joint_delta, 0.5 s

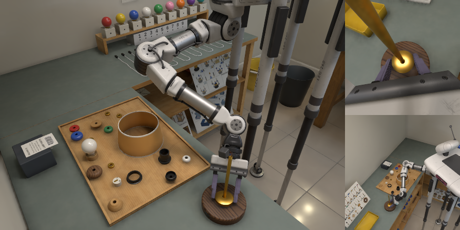R joints -24 88 -118 117 -156 65 100, 367 536 45, 27 66 -70, 92 -39 -1, 56. Torso joints 668. Base. Camera 580 1016 762, -10 -78 -61, -99 14 -3

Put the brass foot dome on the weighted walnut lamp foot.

R500500500500499500500514 B500500500
